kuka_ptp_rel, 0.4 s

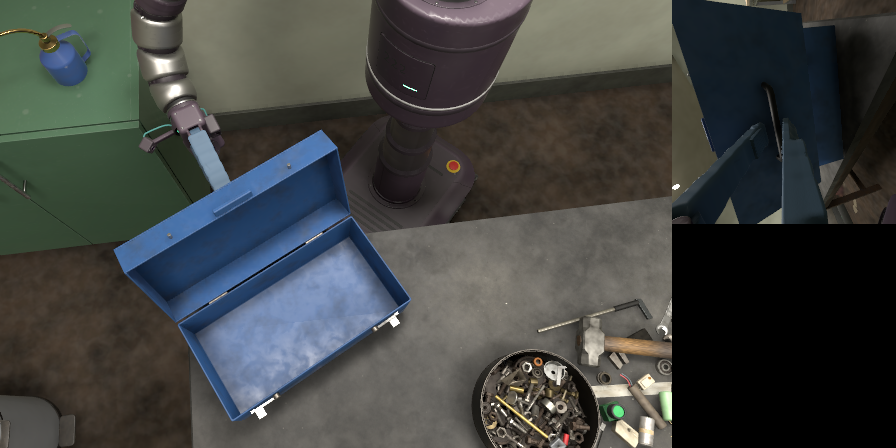R joints 59 32 -7 14 -115 -29 -65, 546 -106 198, 40 89 -21, -7 -20 -98, 28. Torso joints 335. Camera 729 275 1134, -27 -20 -94, -61 79 1

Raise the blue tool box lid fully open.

PTP_REL {A1 1.66, A2 -3.61, A3 0.14, A4 1.69, A5 -4.58, A6 1.20, A7 1.30}
